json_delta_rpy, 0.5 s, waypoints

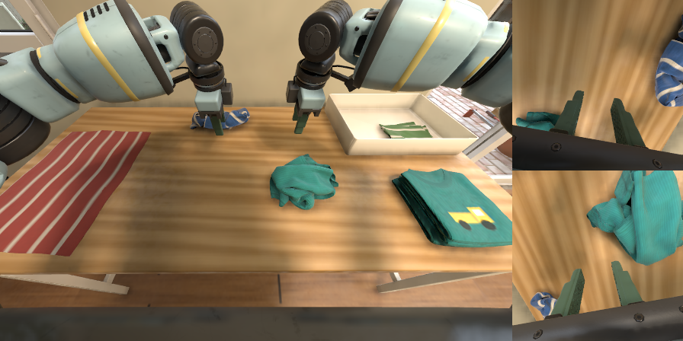R 613 -114 973, 18 1 -98, -98 0 -18, 38. L 607 99 971, 18 0 -98, 98 -1 18, 38. Base. Head 0 50. Camera 210 0 1248, 64 0 -77, 0 -100 0

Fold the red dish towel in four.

{"right": {"position": {"x": -0.5, "y": 0.0, "z": 0.4}}, "left": {"position": {"x": -0.4, "y": 0.0, "z": 0.3}}, "base": {"forward": -4.3, "left": 90.4, "turn_left": 0.0}}
